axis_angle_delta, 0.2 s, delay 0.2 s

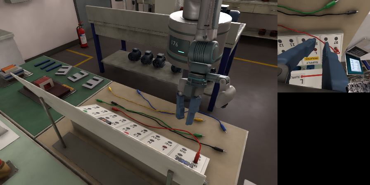R 513 366 946, 37 19 -91, -4 98 19, 25. Camera 917 609 1418, -48 -64 -60, -78 62 -4

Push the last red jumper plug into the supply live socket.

position: 0.0 -9.7 -0.3; rotation: -0.15 0.99 0.06 17.4; gripper: 2.0
